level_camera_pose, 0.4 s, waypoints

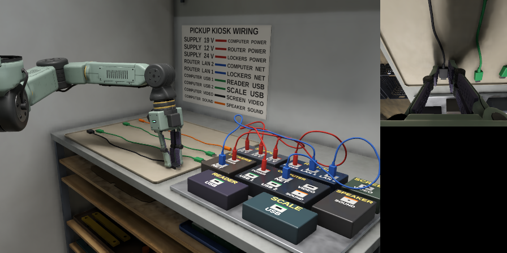R -55 381 958, 12 98 -14, 76 0 65, 20. Base. Camera 1207, 0 28 96, 100 1 0
R486595490512598486576500565020 B500500500

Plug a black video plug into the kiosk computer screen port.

R486592490512598486576500565011
